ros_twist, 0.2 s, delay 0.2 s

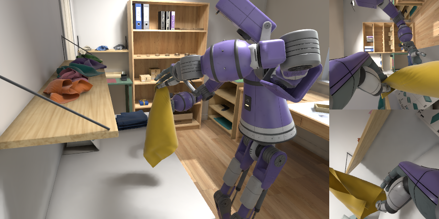R 452 -110 1027, 0 100 -4, 100 0 0, 32, tips 15 23 124, 21 70 126, 4 70 126, -13 71 122. L 495 62 1243, 60 -59 -55, 59 79 -20, 0, tips 16 -39 125, 21 -52 126, 5 -43 123, -13 -47 121. Base. Camera 725 930 1460, -26 -91 -33, -96 27 2

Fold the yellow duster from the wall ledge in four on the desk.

right_twist: {linear: {x: -0.001, y: 0.014, z: 0.002}, angular: {x: 0.04, y: 0.01, z: -0.05}}
right_gripper: {position: 0.032}
right_thumb: {thumb_x: 0.000, thumb_y: 0.000, thumb_z: 0.000}
right_index: {index_x: 0.000, index_y: 0.000, index_z: 0.000}
right_middle: {middle_x: 0.000, middle_y: 0.000, middle_z: 0.000}
right_ring: {ring_x: 0.000, ring_y: 0.000, ring_z: 0.000}
left_twist: {linear: {x: 0.014, y: -0.002, z: 0.002}, angular: {x: 0.01, y: 0.00, z: -0.38}}
left_gripper: {position: 0.000}
left_thumb: {thumb_x: 0.000, thumb_y: 0.000, thumb_z: 0.000}
left_index: {index_x: 0.000, index_y: 0.000, index_z: 0.000}
left_middle: {middle_x: 0.000, middle_y: 0.000, middle_z: 0.000}
left_ring: {ring_x: 0.000, ring_y: 0.000, ring_z: 0.000}
cmd_vel: {linear: {x: 0.000, y: 0.000}, angular: {z: 0.00}}
